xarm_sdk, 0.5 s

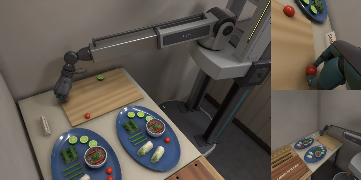R 895 75 30, 19 -11 -98, 36 93 -4, 6, tips 15 29 122, 16 66 123, 6 33 81, -9 30 73, -17 30 64. Base. Camera 804 892 879, -25 -67 -70, -96 26 9
arm.set_servo_cartesian([895.4, 75.1, 30.3, -177.9, 12.3, 159.5])
arm.set_gripper_position(54)
arm.move_thumb(15.1, 28.6, 121.6)
arm.move_index(15.6, 65.6, 122.5)
arm.move_middle(6.3, 33.4, 80.9)
arm.move_ring(-8.6, 29.8, 72.9)
arm.move_little(-17.2, 30.4, 64.0)
base.move(0.0, 0.0, 0.0)

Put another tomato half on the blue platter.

arm.set_servo_cartesian([883.9, 84.3, 96.1, -177.8, 12.4, 158.3])
arm.set_gripper_position(0)
arm.move_thumb(15.9, 33.2, 120.3)
arm.move_index(16.4, 61.6, 121.6)
arm.move_middle(6.3, 32.9, 75.2)
arm.move_ring(-8.6, 28.9, 68.0)
arm.move_little(-16.2, 31.0, 62.1)
base.move(-0.1, 0.0, 0.0)
